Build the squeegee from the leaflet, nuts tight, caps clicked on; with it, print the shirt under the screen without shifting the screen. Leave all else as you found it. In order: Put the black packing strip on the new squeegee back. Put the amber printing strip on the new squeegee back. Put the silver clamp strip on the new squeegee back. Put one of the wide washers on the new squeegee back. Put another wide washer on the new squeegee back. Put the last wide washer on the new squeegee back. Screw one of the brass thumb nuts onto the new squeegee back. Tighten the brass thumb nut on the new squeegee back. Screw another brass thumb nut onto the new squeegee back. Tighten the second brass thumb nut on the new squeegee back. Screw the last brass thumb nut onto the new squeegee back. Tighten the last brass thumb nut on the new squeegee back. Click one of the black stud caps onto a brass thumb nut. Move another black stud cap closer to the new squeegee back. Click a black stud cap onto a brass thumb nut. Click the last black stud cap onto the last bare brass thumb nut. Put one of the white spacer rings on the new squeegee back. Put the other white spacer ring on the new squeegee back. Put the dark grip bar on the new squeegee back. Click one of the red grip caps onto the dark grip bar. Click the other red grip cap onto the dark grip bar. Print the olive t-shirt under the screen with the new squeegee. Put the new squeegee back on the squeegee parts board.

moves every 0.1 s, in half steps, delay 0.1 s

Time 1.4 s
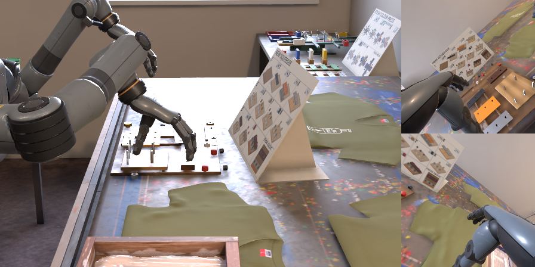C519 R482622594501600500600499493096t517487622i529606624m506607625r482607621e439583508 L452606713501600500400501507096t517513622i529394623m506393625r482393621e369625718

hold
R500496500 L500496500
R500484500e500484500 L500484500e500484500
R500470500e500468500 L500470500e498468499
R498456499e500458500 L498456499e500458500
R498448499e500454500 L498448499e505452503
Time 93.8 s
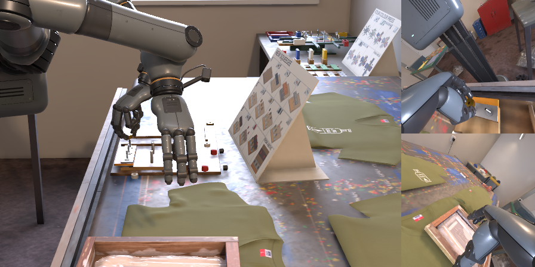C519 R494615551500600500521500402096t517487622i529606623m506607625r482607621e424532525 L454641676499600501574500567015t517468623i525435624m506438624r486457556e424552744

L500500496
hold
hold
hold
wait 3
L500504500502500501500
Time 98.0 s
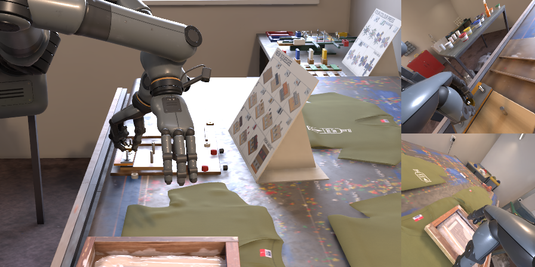C519 R493615551500600500521500402096t517487622i529606623m506607625r482607621e424533525 L454648675504600504583499444014t517467623i525436624m506438624r486457556e442550716

L500502500501612498500e509456450
L500502500501612498500
L500502500500612500500
L500502500500614500500
L500502500501608498500t502478491i499512496m500511495
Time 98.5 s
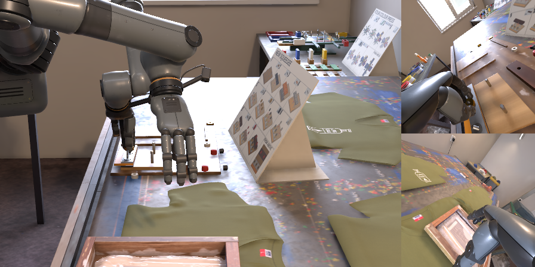C519 R493615551500600500521500402096t517487622i529606623m506607625r482607621e424532525 L454649675507600499493499400014t517467623i525436624m506438624r486457556e442537708

L500500500501590498500t501492498i500504499m500504499
L500498500500564500500t500501500i500499500m500499500
L500496500500534500500t500501500i500499500m500499500
Lt500501500i500498500m500498500
L500498500500500500500t500502500i500498500m500498500
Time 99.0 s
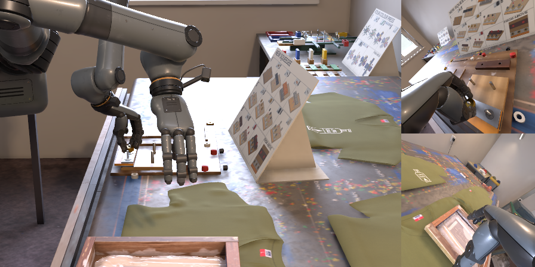C519 R494615551500600500521500402096t517487622i529606623m506607625r482607621e424532525 L454648675506600496436500423018t517470624i525434625m506436625r486457556e440530707

Lt500503500i500497500m500497500
L500500500500496500500m500497500
L500498500499480502500i500499500
L499496502498458504500t500502500i500502500m500499500r500501503
L500494500496430503500t500501500i500502500r500501505
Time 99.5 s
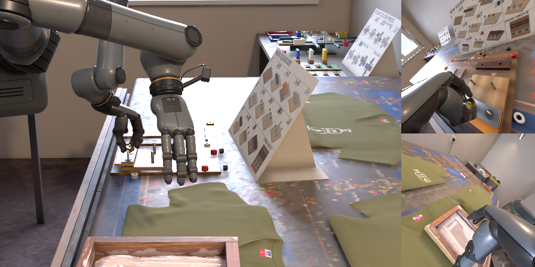C519 R494615551500600500521500402096t517487622i529606623m506607625r482607621e424532525 L453648674505600496445499417025t517473624i526431625m506433625r486457557e440532708

L500492500495406504500r500501505
L500492500497394505500r500501505
L500492500497392505500r500501505e504536525
L500496500497392505500r500501504e502536526
L500498500497392505500r500501503
